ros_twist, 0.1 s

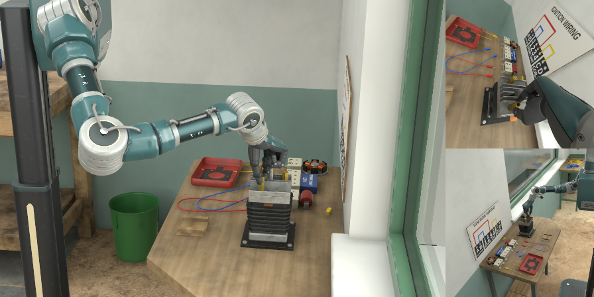R 517 -169 179, 0 0 -100, 58 81 0, 2, tips 14 34 124, 16 58 125, 6 44 69, -10 40 61, -21 39 55. Base. Camera 474 -1678 829, -3 93 -36, 100 4 0

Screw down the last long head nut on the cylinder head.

twist: {linear: {x: 0.000, y: 0.000, z: 0.000}, angular: {x: 0.03, y: -0.02, z: -2.02}}
gripper: {position: 0.000}
thumb: {thumb_x: 0.000, thumb_y: 0.000, thumb_z: 0.000}
index: {index_x: 0.000, index_y: 0.000, index_z: 0.000}
middle: {middle_x: 0.000, middle_y: 0.000, middle_z: 0.000}
ring: {ring_x: 0.000, ring_y: 0.000, ring_z: 0.000}
little: {little_x: -0.002, little_y: 0.001, little_z: -0.012}
cmd_vel: {linear: {x: 0.000, y: 0.000}, angular: {z: 0.00}}
